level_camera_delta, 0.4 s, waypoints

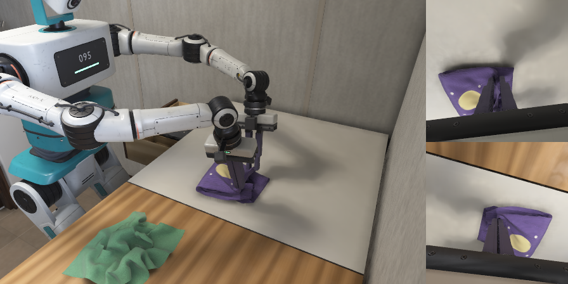R 73 564 721, 21 96 20, -91 11 40, 2. L 122 569 815, -1 96 -28, 91 -11 -40, 15. Base. Camera 1417, 0 51 86, 100 1 0

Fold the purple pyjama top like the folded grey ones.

R510500496497501495540 L512498496498500495530 B499500500
